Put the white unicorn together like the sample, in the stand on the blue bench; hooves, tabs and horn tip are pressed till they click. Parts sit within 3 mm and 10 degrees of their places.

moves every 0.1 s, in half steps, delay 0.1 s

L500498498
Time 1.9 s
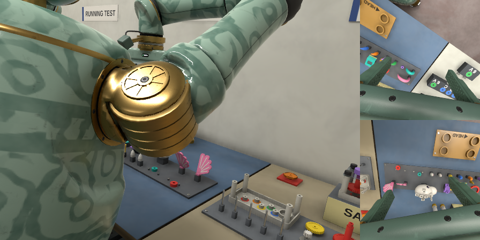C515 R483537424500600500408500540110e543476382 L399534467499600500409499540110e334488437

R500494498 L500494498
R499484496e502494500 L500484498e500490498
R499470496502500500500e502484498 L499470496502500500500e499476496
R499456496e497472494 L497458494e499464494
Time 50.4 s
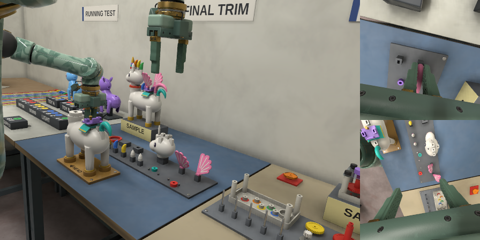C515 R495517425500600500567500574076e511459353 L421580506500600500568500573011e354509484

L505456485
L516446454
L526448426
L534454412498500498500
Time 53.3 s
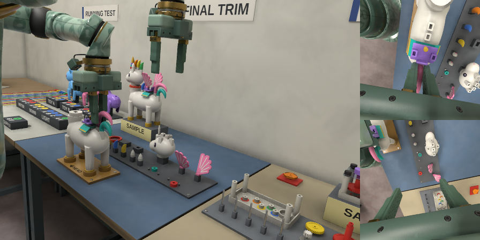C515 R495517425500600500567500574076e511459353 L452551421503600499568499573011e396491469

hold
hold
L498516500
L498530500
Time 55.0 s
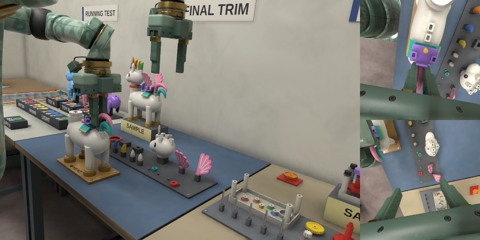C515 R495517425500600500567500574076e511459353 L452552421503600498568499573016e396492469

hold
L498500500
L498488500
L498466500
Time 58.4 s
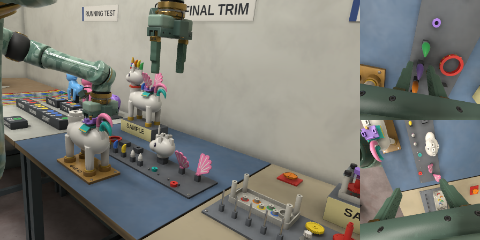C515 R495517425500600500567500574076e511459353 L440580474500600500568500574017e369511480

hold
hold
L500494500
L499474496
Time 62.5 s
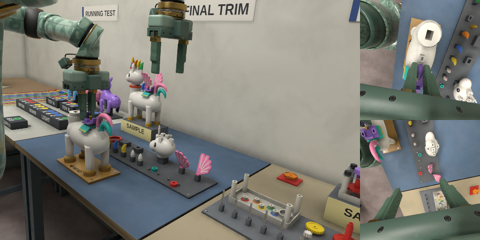C515 R495517425500600500567500574076e511459353 L442552431500600501568499573012e386491476

hold
L500492498500500500516
hold
hold
hold
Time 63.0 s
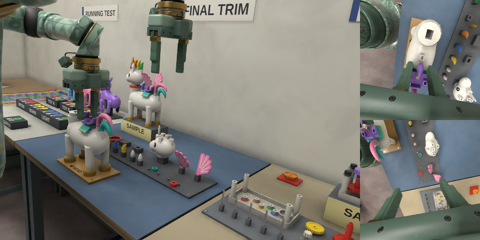C515 R495517424500600500567500574076e511459353 L442551430500600501568499573028e387490476

L498488500
L500464500
L503454507
L508460521
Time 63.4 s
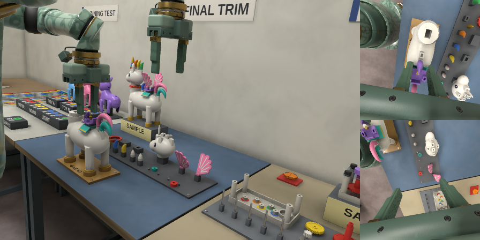C515 R495517425500600500567500574076e511459353 L442545431500600501568499573028e386486477

L515480538
L522502551
L527526558
L528548562
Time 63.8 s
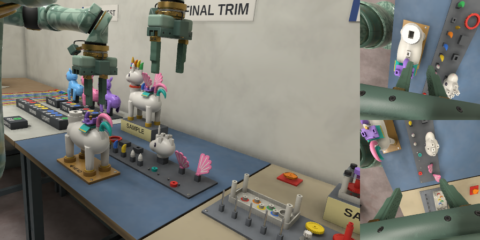C515 R495517425500600500567500574076e511459353 L448546443500600501568500573028e385487478

L526568560
L525582556
L522584551e500568488
L521582545
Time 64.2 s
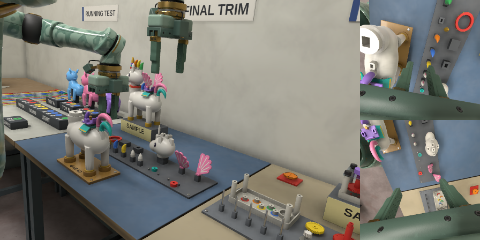C515 R495517425500600500567500574076e511459353 L453563455499600500568500573028e384500476

L517568535
L511548524
L507528513
hold
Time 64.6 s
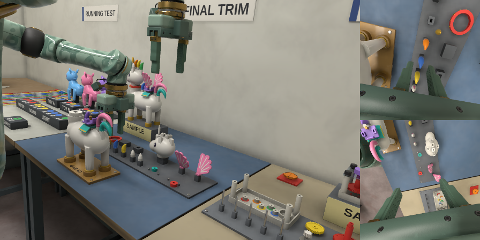C515 R495517425500600500567500574076e511459353 L456572460500600500568500573028e385507473

hold
hold
hold
L498520500
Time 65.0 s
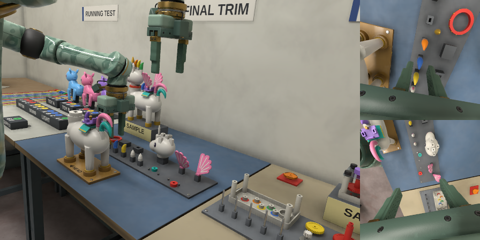C515 R495517425500600500567500574076e511459353 L456572460500600501568499573028e385507473

L498540500
L500542498
L500530498
L500516500
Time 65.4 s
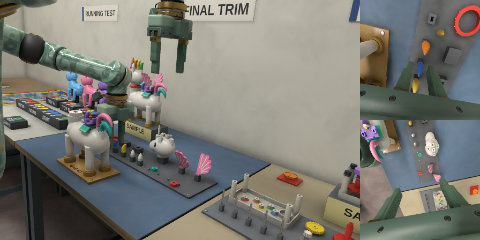C515 R495517425500600500567500574076e511459353 L456580460500600500568500573028e386512471

hold
hold
L498500498500500500472
hold
hold
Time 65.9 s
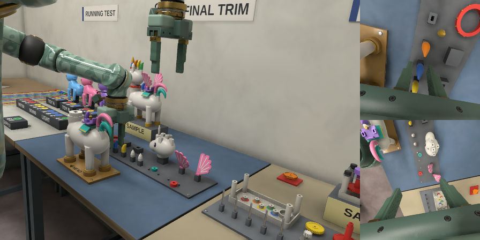C515 R495517425500600500567500574076e511459353 L456581460500600500568500573013e385512471

L500498500
L500494500
L497476496
L495452493
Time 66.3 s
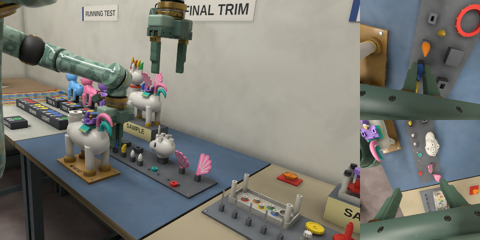C515 R495517425500600500567500574076e511459353 L456579459500600500568500573012e385511472

L488432480
L479420465
L471416457
L468416451
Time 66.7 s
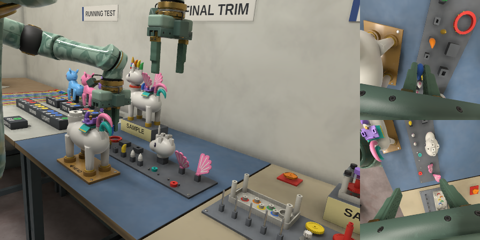C515 R495517425500600500567500574076e511459353 L450560452501600501568499573012e383501477

L467418447
L465422444
L462432442
L462446442
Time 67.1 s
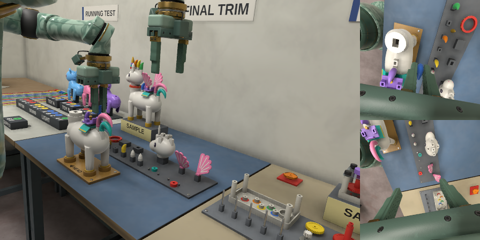C515 R495517425500600500567500574076e511459353 L443545440501600502568498573012e382489479

L468476451
L477504464
L488522480
L495530493
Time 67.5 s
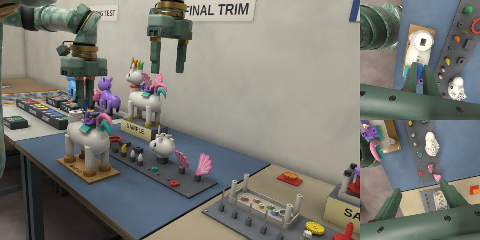C515 R495517425500600500567500574076e511459353 L439545434500600501568499573012e383487479

L498520498
L500506498
hold
L500500500
hold
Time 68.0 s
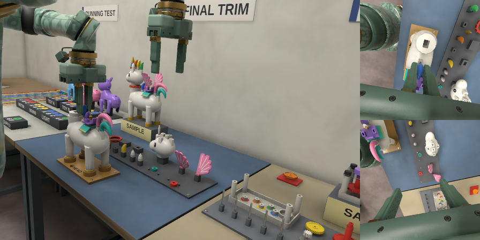C515 R495517425500600500567500574076e511459353 L439548434500600501568499573012e383489479

L500504500
L500508498
L500512498
L500514500
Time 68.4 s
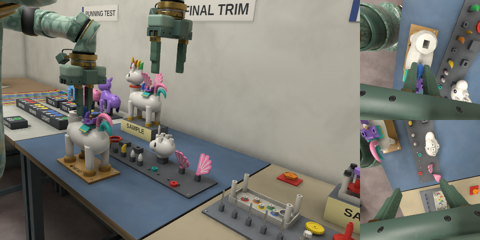C515 R495517425500600500567500574076e511459353 L439550434500600501568499573012e383490479

L500510500
hold
hold
hold
L500516500
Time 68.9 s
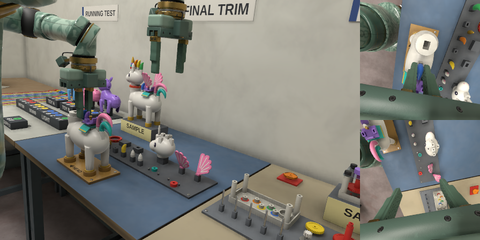C515 R495517425500600500567500574076e511459353 L439551434500600501568500573012e383491479

L500530500
L498528500
L500528500498498502500
hold
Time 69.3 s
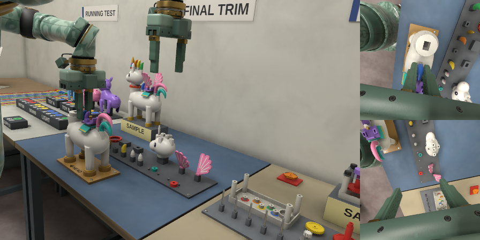C515 R495517424501600500567500574076e511459353 L439552434500600501568499573012e383492478

hold
L500514500
L500504500
L500498500
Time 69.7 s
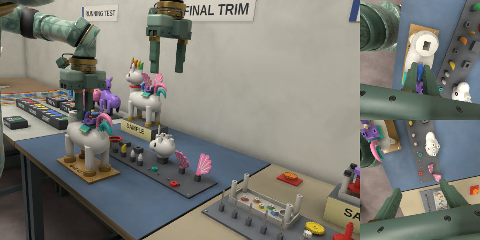C515 R495518424500600500567500574076e511459353 L439552434500600501568500573012e383492479

L500494500
hold
hold
L500494500500500500516
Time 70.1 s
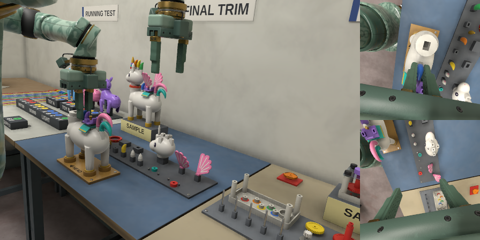C515 R495517425500600500567500574076e511459353 L439552434499600500568500573012e383491479

hold
L500496498
hold
L500496498
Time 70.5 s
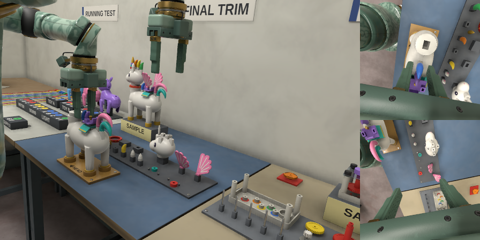C515 R495517425500600500567500574076e511459353 L439551434499600500568500573028e383491479

L498478498
L498458502500500500538
L501456516
L504466532
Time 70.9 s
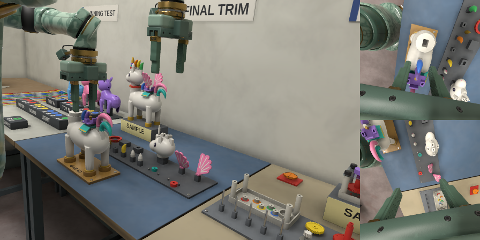C515 R495517424500600500567500574076e511459353 L439544435499600501568500573066e382486479

L509488557e476506513
L514508581502502500500
L515526591
L515536591
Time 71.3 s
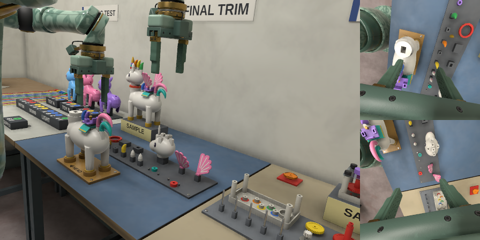C515 R495517425500600500567500574076e511459353 L442545451499600501569500573066e377489482

L514548583
L513560579
L512568575502502498500
L512570573
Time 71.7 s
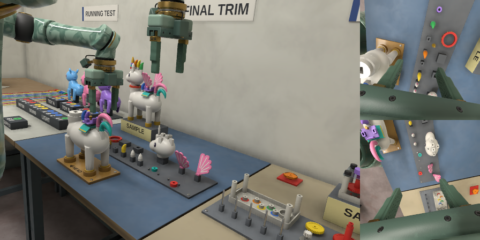C515 R495517425500600500567500574076e511459353 L446559470500600500569500572066e374498482

L512570573
L512570571502502500500
L511568565
L511566555
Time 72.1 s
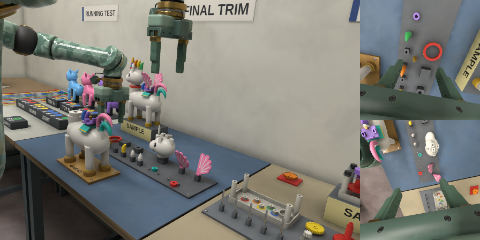C515 R495517425500600500567500574076e511459353 L448572484499600500570501572066e377507478

L507556535
L503540516
L503520504
hold
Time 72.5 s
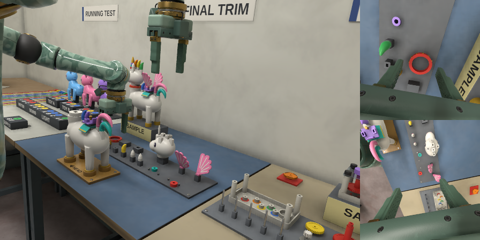C515 R495517425500600500567500574076e511459353 L449581489500600500570500572066e379512475

hold
hold
L500508500500498500500
L500518500
L500520500500498500500
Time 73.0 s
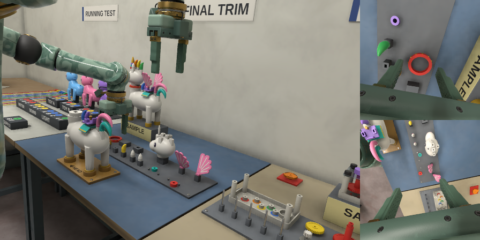C515 R495517425500600500567500574076e511459353 L449582489500600500569500572066e380513474

L500516500502496500500
L500510498
hold
hold
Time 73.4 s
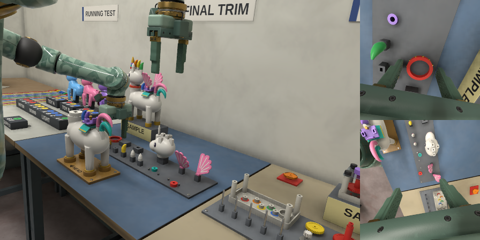C515 R495517425500600500567500574076e511459353 L449586489500600501568499574066e380514474

L500498500500500500460
L500498500500500500460
L500498500500500498460
L498498500500500500490
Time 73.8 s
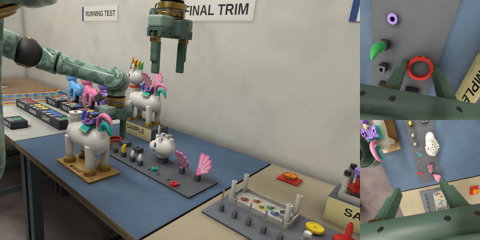C515 R495517425500600500567500574076e511459353 L450585489500600501568499574050e380514474

L498496498500500500490
L500478498500500500490
L499456496
L492438479
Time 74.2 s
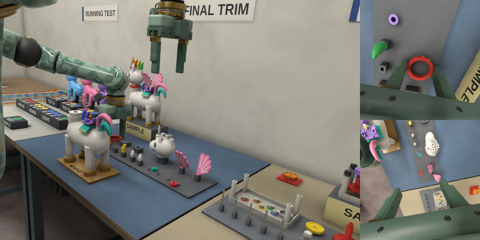C515 R495517425500600500567500574076e511459353 L449582489500600501568499574050e379512475

L484432460
L477430443
L473432434
L473436432
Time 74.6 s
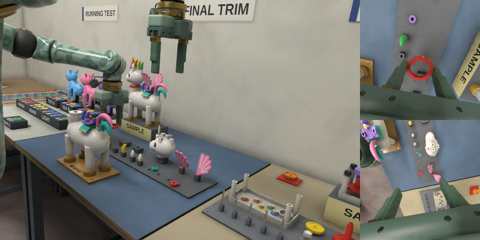C515 R495517425500600500567500574076e511459353 L446568479501600502568498574050e372505481

L474436428
L474436428
L472436428
L469444424
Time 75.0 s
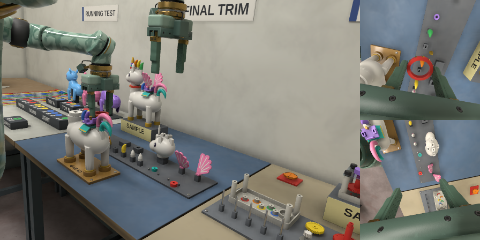C515 R495517425500600500567500574076e511459353 L440554464501600502568498573050e369496484

L468454421
L470470418
L471486422
L479502443
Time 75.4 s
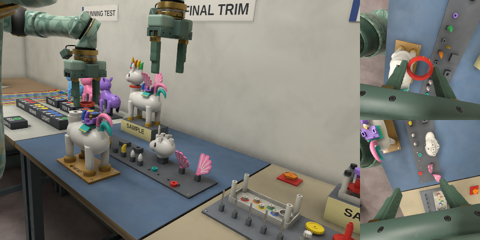C515 R495517425500600500567500574076e511459353 L432546446500600502568498573050e371489484

L487514466
L493512483
hold
hold
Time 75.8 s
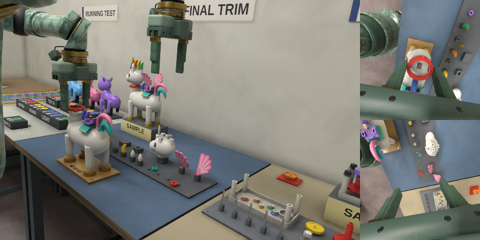C515 R495517425500600500567500574076e511459353 L430548442500600502568499573050e372490484

hold
L500504500
L500508500
L500512498
L500516498
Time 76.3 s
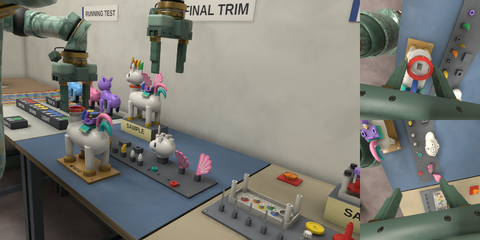C515 R495517425500600500567500574076e511459353 L430549442500600502568499574050e372491483

hold
L498502500
hold
L500500500502500502500
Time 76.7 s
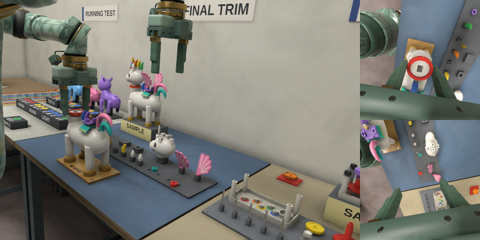C515 R495517425500600500567500574076e511459353 L430551442500600502568499573050e372492483

L500500500
hold
R498502500
R498516509 L498502498
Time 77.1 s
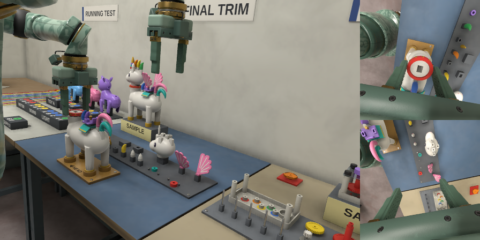C515 R495517425500600500567500574076e511459353 L430551442499600503568499573050e373492483

R499534518 L500506498
R500554531 L500506500
R500570541 L500502500500500500516
R500578545
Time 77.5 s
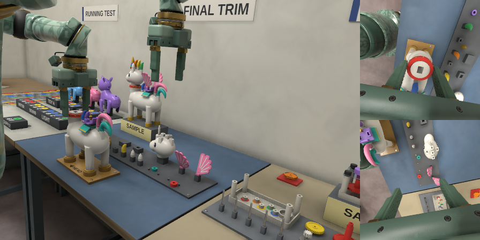C515 R495529431500600499567500574076e511465360 L430552441499600503568499573061e373493483

R501582547 L498498500
R499582547 L497482507
R499580545 L493468516500500500462
R500572541 L484470542
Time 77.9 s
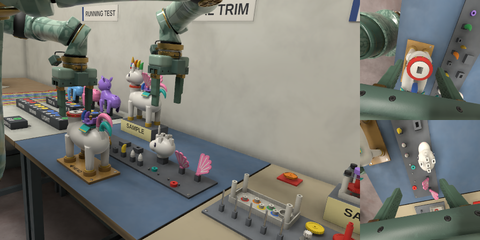C515 R495545440500600499567500574076e508475371 L430550443499600503568499573065e371490484

R501560535 L472480568498500500500
R499542525 L467488584
R498524513 L465494590
R501510504 L465498590
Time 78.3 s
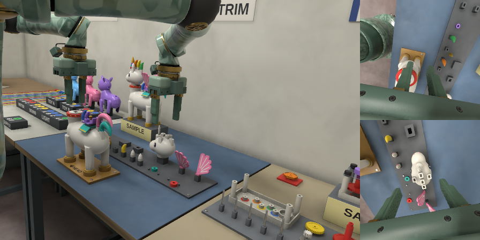C515 R495557446500600499567500574076e505482377 L424546458499600501568500573028e357489488

L465498592
R500498500 L463498593500500498500
L465498590
L468498579
